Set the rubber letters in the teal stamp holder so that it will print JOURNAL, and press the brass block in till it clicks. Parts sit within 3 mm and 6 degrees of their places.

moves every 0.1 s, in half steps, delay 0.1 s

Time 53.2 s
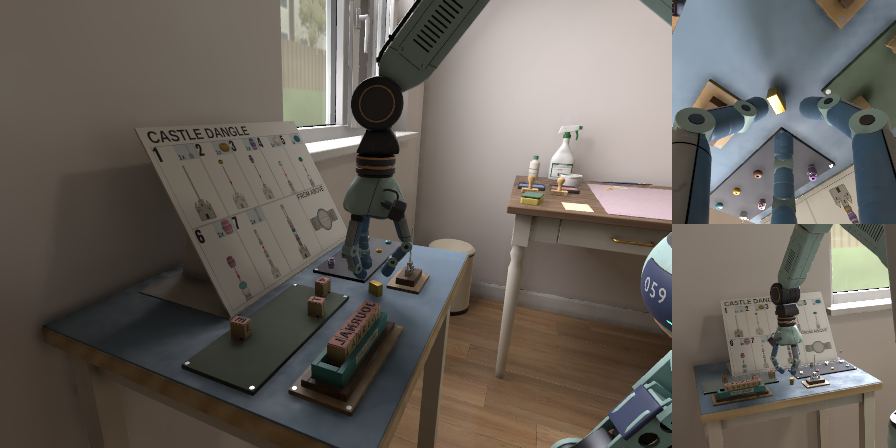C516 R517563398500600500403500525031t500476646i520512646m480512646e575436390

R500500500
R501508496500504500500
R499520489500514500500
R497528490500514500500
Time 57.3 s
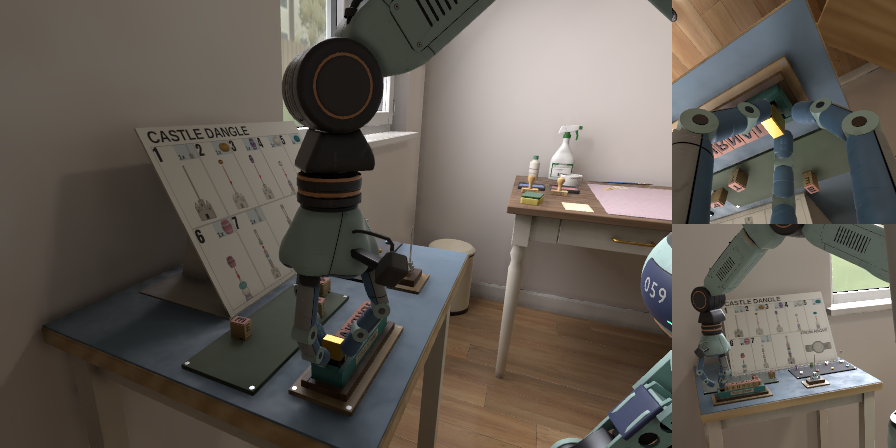C516 R500561339500600500400500492022t500479646i514508645m483509646e569449360

R500506500503498500500
R500508500
R500510500
R499510502
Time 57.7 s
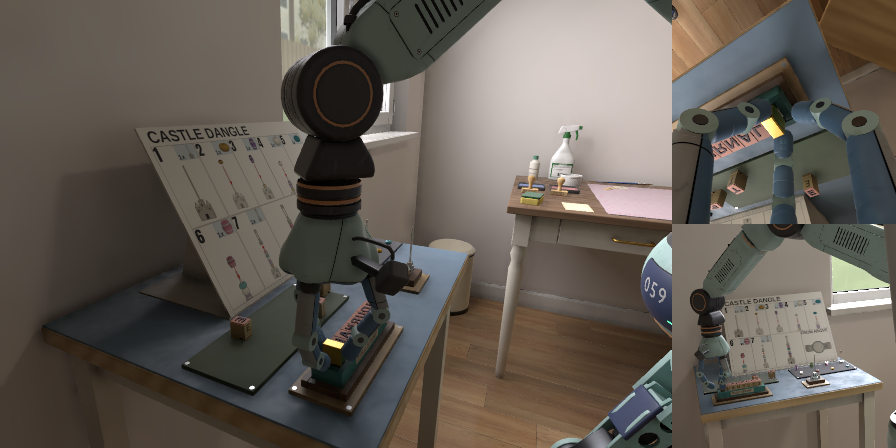C516 R500562339500600501400500491022t500479646i514508645m483509646e569450359

R499508502
R500504500
hold
hold
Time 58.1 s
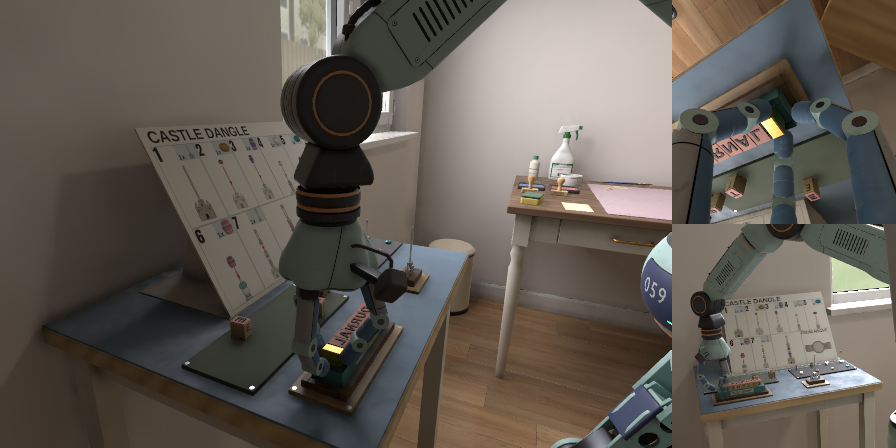C516 R500564339500600501400500491022t500479646i514508645m483510646e568451359

Rt500501500m501499500
Rt500499500m501500500
Rt500498500i502501500m498501500
hold
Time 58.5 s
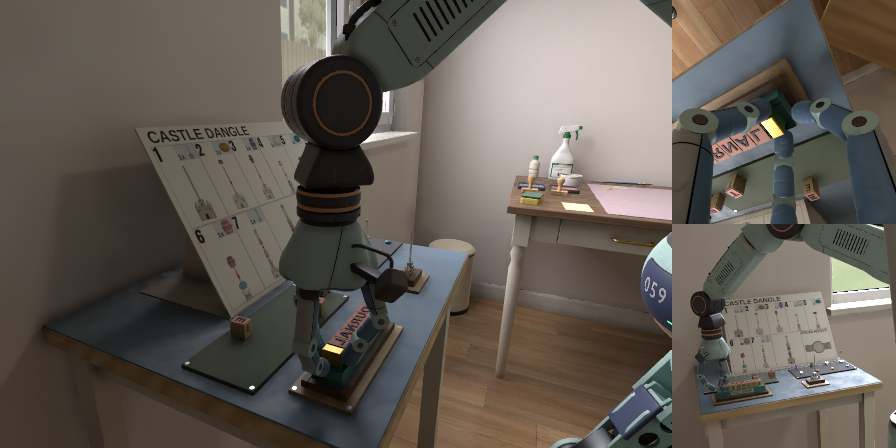C516 R500564339500600501400500491023t500478646i514508645m482510646e568451359

hold
Ri502501500
R500496500i503502501
R500490500
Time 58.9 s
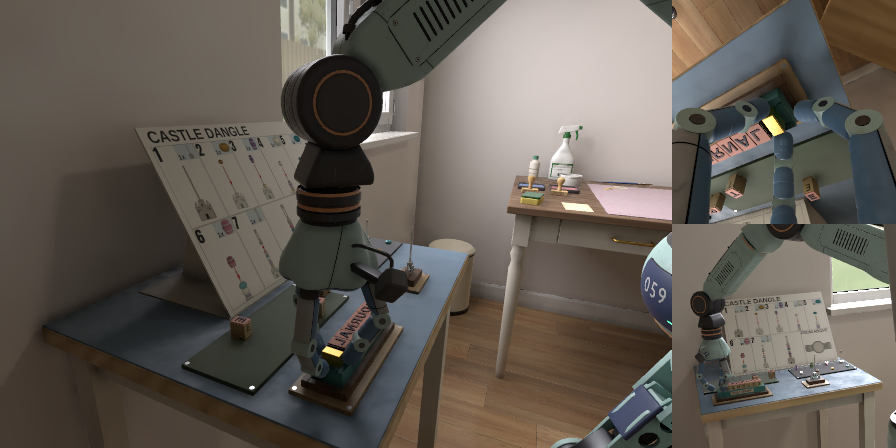C516 R500564339500600501400500491026t500477646i516509645m481511646e568451359

R500484500
R500480500m499501500
R499482502500506500500t500499501i502501501
R495490506500520500500
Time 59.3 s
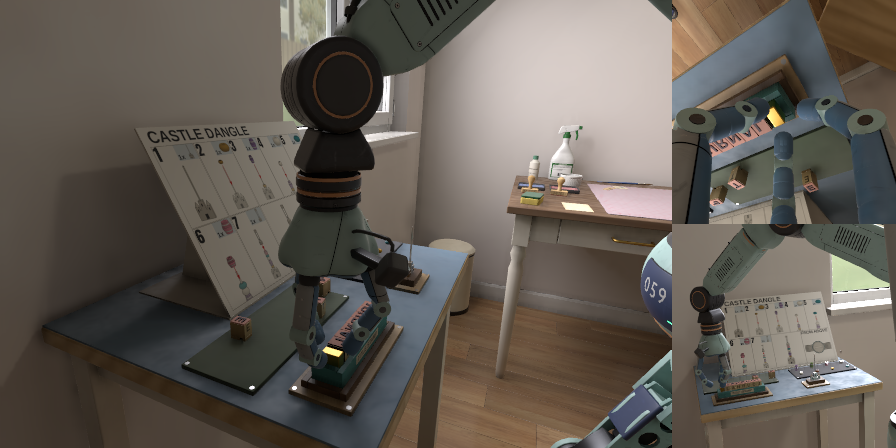C516 R500560339500600501400500492028t500477646i519511646m480511646e569449360

R487498513498540499500
R481500518497558500500
R483502519499560502500
R486500515500548500500
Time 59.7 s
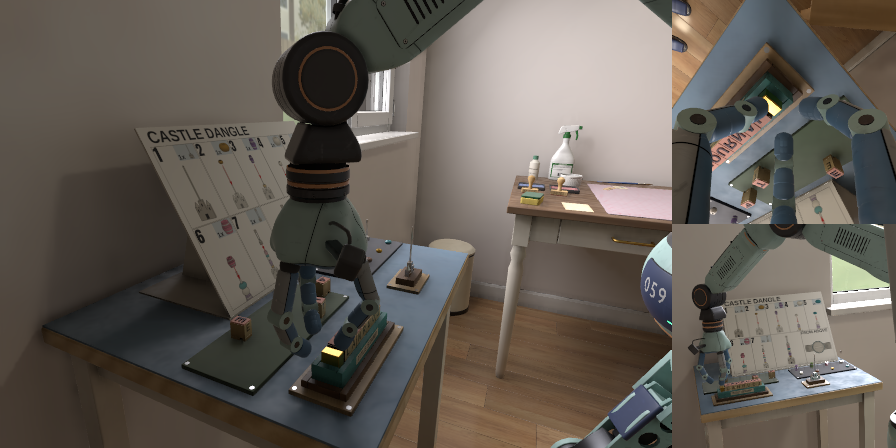C516 R497559342500600500403500525031t500476647i520511646m480512646e568450361

R491502508500528500500
R496508505500512500500
R499510502
R500510500
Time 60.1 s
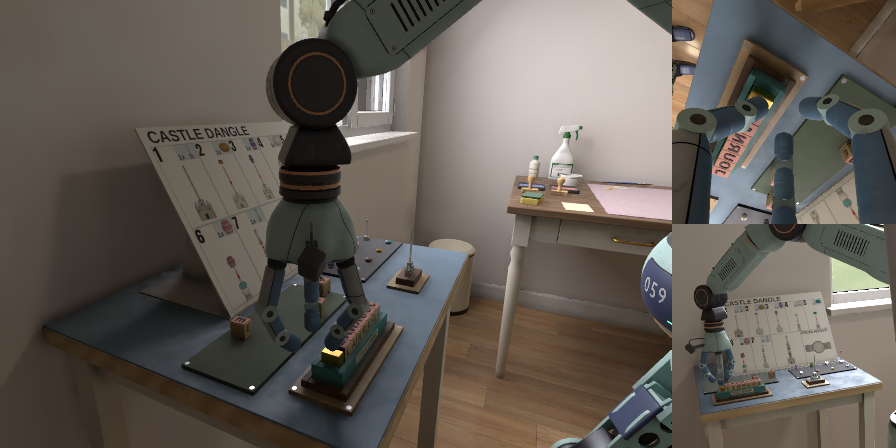C516 R496560344500600500410500543031t500476647i520511646m480512646e567452362

R501510498
R501510498
R500512500t500499500
R500514500
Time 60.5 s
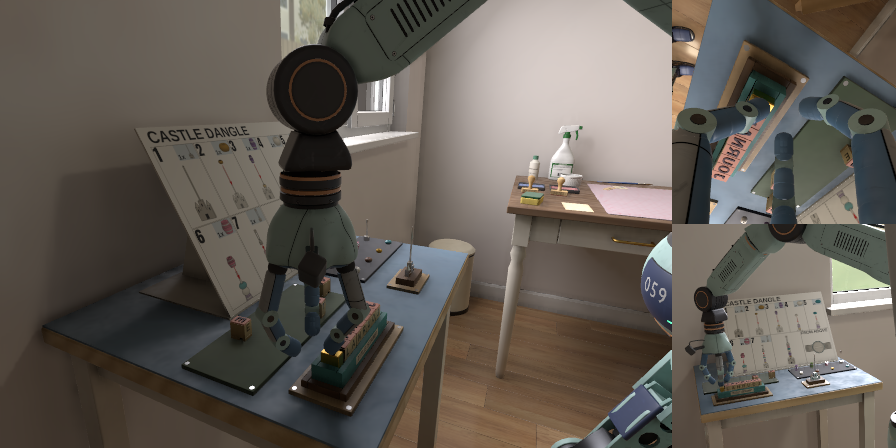C516 R496561344500600500410500543030t500478646i520511646m480512646e567453362

R500514500t500497501
hold
Rt500496502
Rt500496502
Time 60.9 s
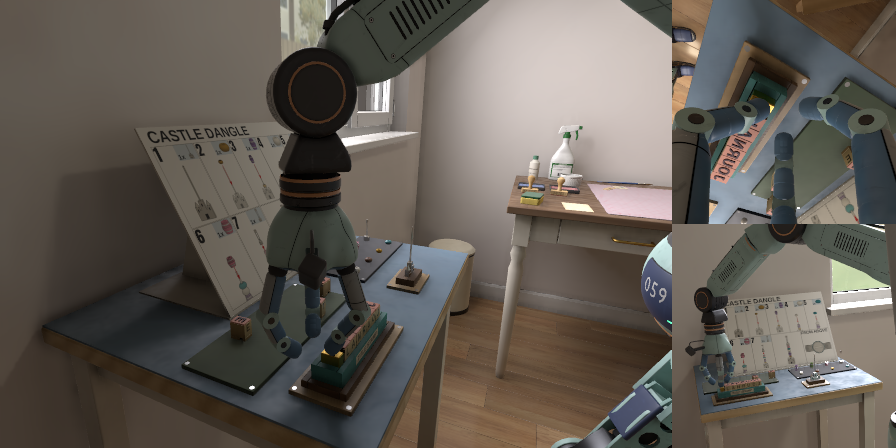C516 R496562344501600500410501543030t500478645i520511646m480512646e567453362

Rt500496502
R499502502t500496503
R500486500t500495503
R504464498t500492502i504502500m497502500
R512444494t500496500
